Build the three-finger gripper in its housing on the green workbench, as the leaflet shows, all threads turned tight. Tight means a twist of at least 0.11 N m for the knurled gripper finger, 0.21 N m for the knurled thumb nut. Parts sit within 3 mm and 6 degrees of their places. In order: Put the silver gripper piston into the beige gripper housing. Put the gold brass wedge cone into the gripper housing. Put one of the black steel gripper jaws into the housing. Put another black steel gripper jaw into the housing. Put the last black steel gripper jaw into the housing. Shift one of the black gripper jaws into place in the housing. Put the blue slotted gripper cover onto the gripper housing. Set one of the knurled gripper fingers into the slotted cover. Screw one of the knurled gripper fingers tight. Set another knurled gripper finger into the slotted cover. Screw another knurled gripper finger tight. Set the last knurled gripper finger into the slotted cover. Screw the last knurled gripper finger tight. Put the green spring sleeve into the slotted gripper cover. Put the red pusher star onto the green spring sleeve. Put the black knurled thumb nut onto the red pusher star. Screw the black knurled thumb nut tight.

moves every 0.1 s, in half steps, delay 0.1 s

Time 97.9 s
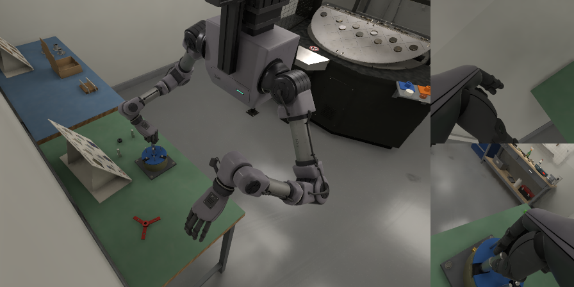C547 R432761503503600499590497457006t514534624i521554626m505555626r489540562l473538556e468688557 L504693355500600500573500568096t515512623i526395624m505394625r484394622l460398603e595682378

R500500498500616500500r500500497l500500498
R500500498500614500500r500501497l500501498
R500502498498614502500t503512496l500501498
R500502500498606502500
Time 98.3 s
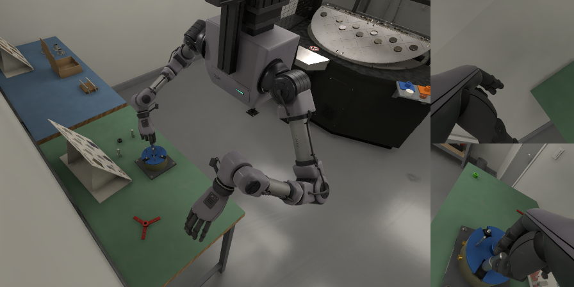C547 R432761503502600499527498404006t514534625i521554626m505556625r489540558l473538554e472674575 L504693355500600500573500568096t515512623i526395624m505394625r484394622l460398603e595682378

R500500500498600502500r500501499l500501498
R500500498500598502500
R500502498502594502500
R498502498502598502500r500501499l500501499
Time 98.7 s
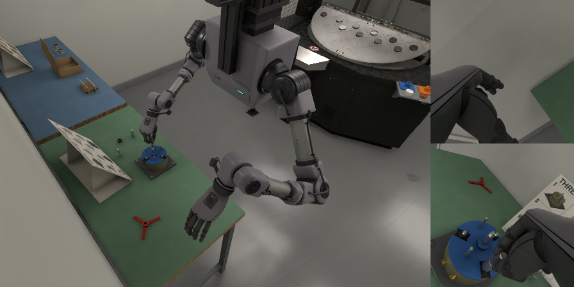C547 R432761503501600498454498411006t515534624i521554626m505555625r488542557l472539552e494677576 L505693355500600500573500568096t515512623i526395624m505394625r484394622l460398603e595682378

R498500500502604502500
R498502500502614502500
R498502500504620502500
R498500498504620502500
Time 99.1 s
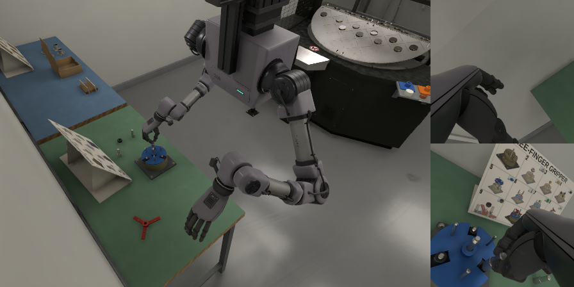C547 R431761503500600498405499469006t515534624i521554626m505555625r488543556l472540551e516688560 L505693355500600500573500568096t515512623i526395624m505394625r484394622l460398603e595682378

R498500500504620502500
R498502502504618500500
R500502502502620500500
R500500500502622500500
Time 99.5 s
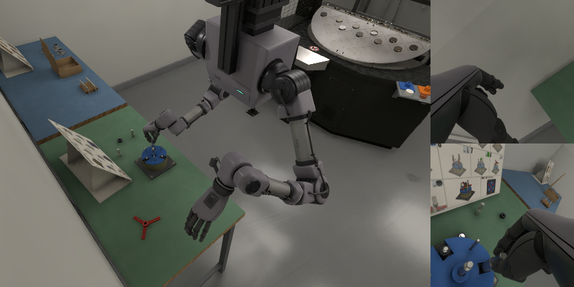C547 R431761503499600500415499553006t514533624i521554626m505555625r488543556l472540551e520698535 L505693355500600500573500568096t515512623i526395624m505394625r484394622l460398603e595682378

R500500500504620498500
R500500500504616496500
R500500500502584496500
R500500500502536498500
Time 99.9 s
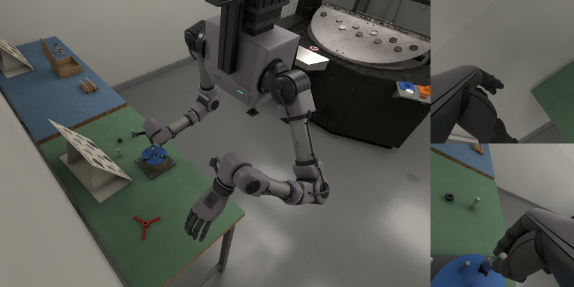C547 R431761504499600501488498599006t514534624i521554626m505555625r488543556l472540551e504704520 L504693355500600500573500568096t515512623i526395624m505394625r484394622l460398603e595682378

hold
hold
R500500500
hold
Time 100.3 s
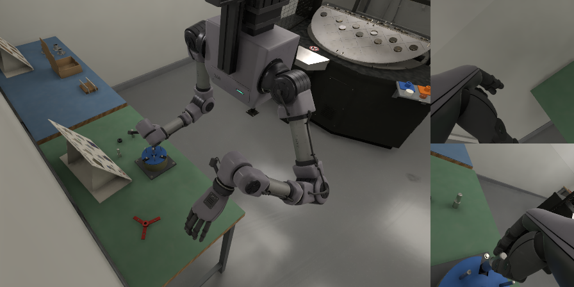C547 R431761504500600502504498600006t514534624i521554626m505555625r488543556l472540551e499704518 L504693355500600500573500568096t515512623i526395624m505394625r484394622l460398603e595682378

hold
R502500498
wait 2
R502502500t503511497m500495498
R502502500500498500500t501505499i500497499m500498499
R502500500500492500500t499500500i500501500m500501500
